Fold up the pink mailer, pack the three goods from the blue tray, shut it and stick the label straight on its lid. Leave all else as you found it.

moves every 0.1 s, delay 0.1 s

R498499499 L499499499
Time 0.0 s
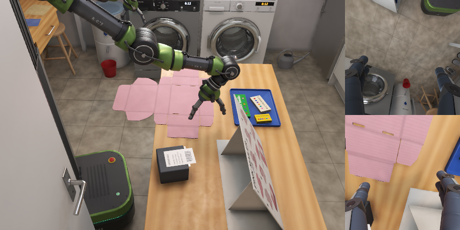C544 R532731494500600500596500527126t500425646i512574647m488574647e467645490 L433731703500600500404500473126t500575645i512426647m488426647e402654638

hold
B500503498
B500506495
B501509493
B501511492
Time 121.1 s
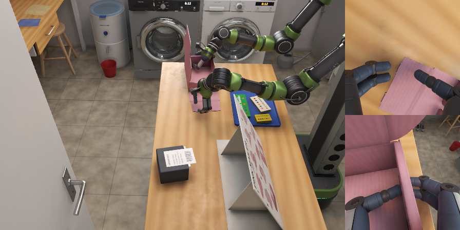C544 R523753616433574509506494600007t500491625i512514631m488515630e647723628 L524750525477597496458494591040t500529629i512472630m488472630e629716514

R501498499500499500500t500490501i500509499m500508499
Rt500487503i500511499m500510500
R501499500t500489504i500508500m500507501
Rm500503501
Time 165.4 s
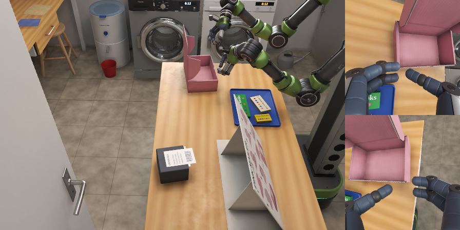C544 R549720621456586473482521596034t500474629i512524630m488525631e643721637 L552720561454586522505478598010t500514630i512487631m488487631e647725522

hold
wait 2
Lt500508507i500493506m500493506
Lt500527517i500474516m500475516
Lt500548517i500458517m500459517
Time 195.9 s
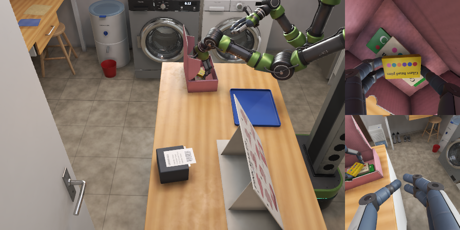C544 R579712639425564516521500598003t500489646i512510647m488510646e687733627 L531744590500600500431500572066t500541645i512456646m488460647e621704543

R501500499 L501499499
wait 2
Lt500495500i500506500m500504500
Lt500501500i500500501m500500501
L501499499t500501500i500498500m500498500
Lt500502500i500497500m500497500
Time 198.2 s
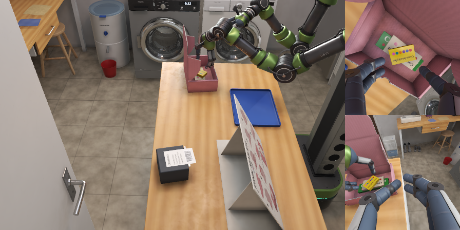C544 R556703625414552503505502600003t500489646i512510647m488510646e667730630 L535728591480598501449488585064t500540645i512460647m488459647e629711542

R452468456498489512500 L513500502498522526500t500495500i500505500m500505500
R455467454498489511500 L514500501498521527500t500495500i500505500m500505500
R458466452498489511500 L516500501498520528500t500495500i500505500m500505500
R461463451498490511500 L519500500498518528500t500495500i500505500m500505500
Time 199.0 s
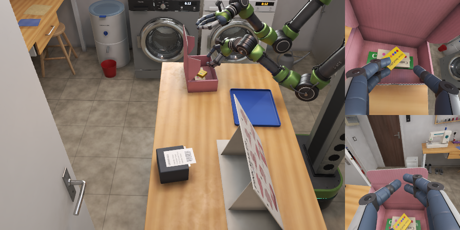C544 R525680593406529480480504598003t500489646i512510647m488510646e638718624 L545726592427566519506479598041t500528645i512471647m488470647e659729529

R438492478499497504500 L524481492498510531500t500495500i500505500m500506500
R434507488 L505499492498508526500t500495500i500505500m500506500
R437517493 L486519493499505519500t500495500i500506500m500506500
R456516496 L481523495499502511500t500495500i500505500m500506500
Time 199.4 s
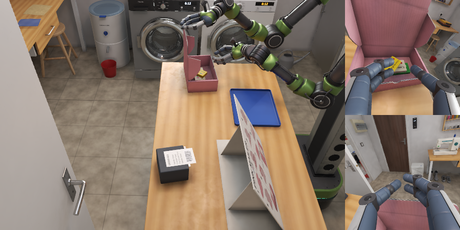C544 R503678585406524476476504597003t500489646i512510647m488510646e624708622 L550722589412538527524486596028t500522645i512477647m488477647e670732523

R478509499 L488514496500501505500t500495500i500506500m500506500
Lt500495500i500506500m500506500
Lt500495500i500506500m500506500
Lt500495500i500506499m500506499
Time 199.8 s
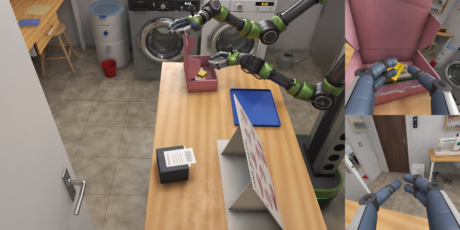C544 R494681585406524476476504597003t500489646i512510647m488510646e621705622 L546727588410532528526488596016t500517645i512483647m488484647e669732523

Lt500495500i500506499m500505499
R500501500 Lt500495498i500505498m500505498
Lt500498500i500502500m500502500
R500501501 L500500501t500495498i500503499m500504499
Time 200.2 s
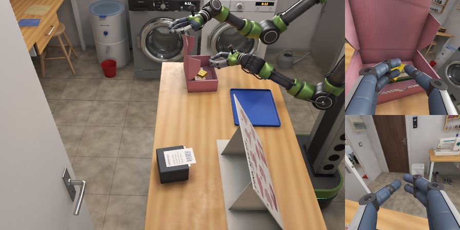C544 R495681585406524476476504597003t500489646i512510647m488510646e621705622 L546727588410532528526488596003t500510644i512490645m488490646e669732523

Lt500501501i500500501m500500501
Lt500497499i500502499m500503499
L501499501t500502501i500499501m500498501
hold
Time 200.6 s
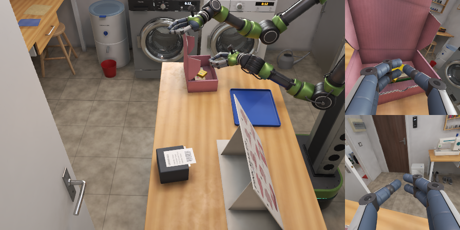C544 R494682585406524476476504597003t500489646i512510647m488510646e621705622 L546727589410532528526488596000t500509644i512491646m488492646e669732523

hold
hold
R499503500 L501505500
R498508501 L502510501
R496511501 L502515501
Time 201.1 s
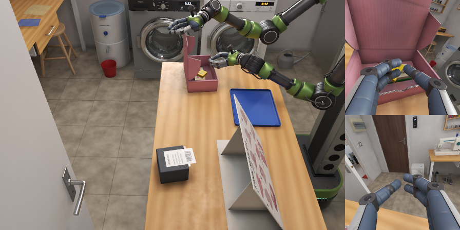C544 R494682585406524476476504597003t500489646i512510647m488510646e621705622 L546728589410532528526488596004t500511645i512490647m488490647e669732523

R497512502 L502516501
R503509501 L502516501
R510505501 L502515501
R515504501 L502510501
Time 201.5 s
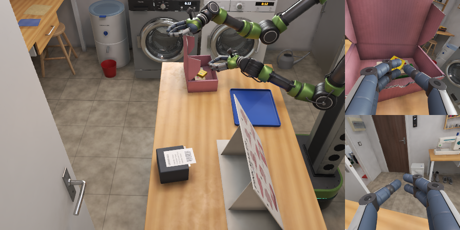C544 R494686586406524476476504597003t500489646i512510647m488510646e622706622 L546734589410532528526488596004t500511645i512490647m488490647e670732522

R516504501 L501505501
R514505500
R511507500m500501501
R507507499
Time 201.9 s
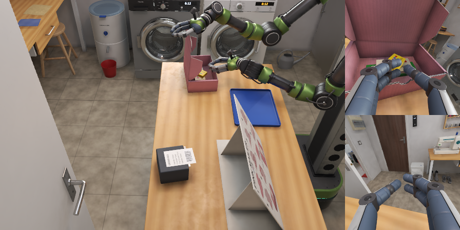C544 R498686586406525476476503597003t500489646i512510647m488510646e625709622 L546735589410532528526488596004t500511645i512490647m488490647e670732522

R505508499
R505509499
R506510500
R508513500m500499499
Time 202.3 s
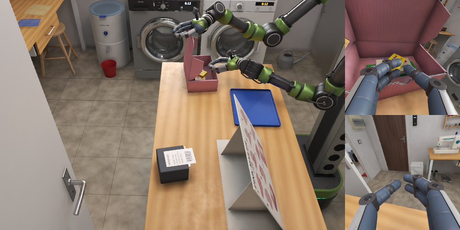C544 R501687586406526477476503597004t500489646i512510647m488511647e627710622 L546735589410532528526489596004t500511645i512490647m488490647e670732523

R510516500
R512520500
R512524500 Lm500501499
R507521500
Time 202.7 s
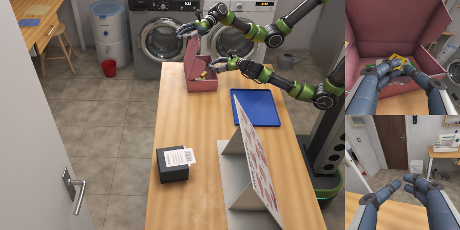C544 R504690586406527477477502597004t500489646i512510647m488510646e630713623 L546735589410532528526489596004t500511645i512490647m488490647e670732523

R498524499
R487523498496499505500
R479518497496499508500
R476512497497499512500 Lm500500501
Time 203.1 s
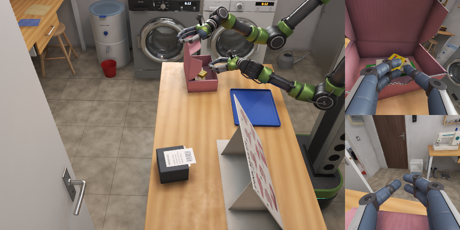C544 R503696586406526477477503597004t500489646i512510647m488510646e631713623 L546735589410532528526489596003t500511645i512490647m488491646e670732523

R475509497497499515500 Lm500499501
R475510497498500516500
R474512498498500514500
R475515498498500512500
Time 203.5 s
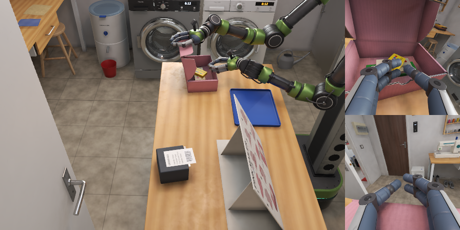C544 R494699585404511475475501597004t500489646i512510647m488510646e627710622 L546735589410532528526489596004t500511645i512490647m488490647e670732523

R476517498498500509500
R478519498499501506500m500501501
R480521498499501504500
R483523498
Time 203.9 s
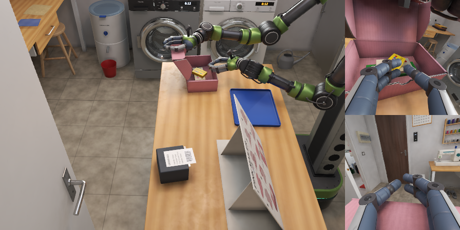C544 R484704585403502476476499597004t500489646i512510647m488511647e620704622 L546735589410532528526489596004t500511645i512490647m488490647e670732523

R485522498
R491517499499500501500
Rm500499499 L502503500
hold
